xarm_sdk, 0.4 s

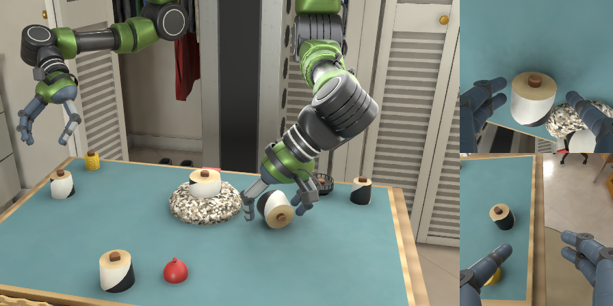R 456 -269 92, 69 14 -71, 20 -98 0, 62, tips 0 -40 146, 12 39 147, -12 39 147. L 506 251 46, -26 -21 -94, 62 -78 0, 76, tips 0 47 146, 12 -45 147, -12 -46 147. Base. Camera 1209 408 499, -85 -29 -43, -32 95 0
right.set_servo_cartesian([456.5, -268.7, 91.9, 179.6, -45.1, 11.9])
right.set_gripper_position(418)
right.move_thumb(0.0, -39.9, 145.7)
right.move_index(11.5, 39.2, 146.9)
right.move_middle(-11.5, 39.2, 146.9)
left.set_servo_cartesian([505.7, 250.8, 46.0, 180.0, 19.7, 38.3])
left.set_gripper_position(511)
left.move_thumb(0.0, 47.2, 145.7)
left.move_index(11.5, -45.4, 146.9)
left.move_middle(-11.5, -45.9, 146.8)
base.move(0.0, 0.0, 0.0)

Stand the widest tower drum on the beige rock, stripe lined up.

right.set_servo_cartesian([456.6, -268.6, 91.8, 179.6, -45.1, 11.9])
right.move_thumb(0.0, -40.1, 145.7)
right.move_index(11.5, 39.4, 147.1)
right.move_middle(-11.5, 39.4, 147.1)
left.set_servo_cartesian([508.4, 252.3, 46.4, 180.1, 38.0, 38.1])
left.set_gripper_position(514)
left.move_index(11.5, -46.7, 146.7)
left.move_middle(-11.5, -46.5, 146.7)
base.move(0.1, 0.0, 0.0)
